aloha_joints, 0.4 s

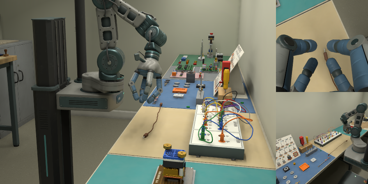R joints 51 -55 -13 147 45 48 -135, 327 -291 166, -13 -48 -87, -31 85 -42, 32, tips 0 -26 158, 25 0 158, 0 25 157, -25 0 158. Torso joints 555. Base. Camera 492 -1611 525, -14 96 -24, 99 14 1
[0.888, -0.966, -0.233, 2.558, 0.778, 0.844, -2.364, 0.20, 0.000, -0.026, 0.158, 0.025, 0.000, 0.158, 0.000, 0.025, 0.157, -0.025, 0.000, 0.158, 0.555, 0.000, 0.000, 0.000]

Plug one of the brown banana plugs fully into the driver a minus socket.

[1.059, -1.233, 0.127, 2.537, 0.631, 0.626, -2.250, 0.20, 0.000, -0.026, 0.158, 0.025, 0.000, 0.157, 0.000, 0.026, 0.157, -0.025, 0.000, 0.158, 0.555, 0.000, 0.000, 0.000]
